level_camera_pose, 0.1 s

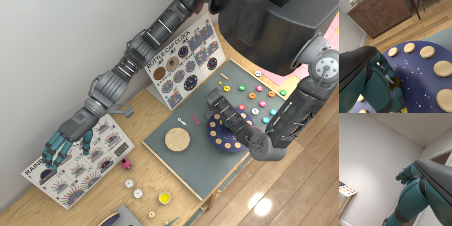R -329 790 233, -40 67 -62, -44 -74 -52, 96, tips 15 -12 123, 21 106 124, 4 106 125, -13 107 122. L 187 1398 540, 0 100 -1, -86 0 51, 10, tips 19 -29 107, 18 -64 108, 6 -45 62, -10 -44 55. Base. Camera 1439, -7 91 41, 100 8 0
R418698308460567438456426448096t500500500i500500500m500500500r500500500 L547850385500600499414500551010t500500500i500500500m500500500r500500500 B500500500

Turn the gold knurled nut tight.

R418697308 L546849385500600499414500551000t497494497i501508496
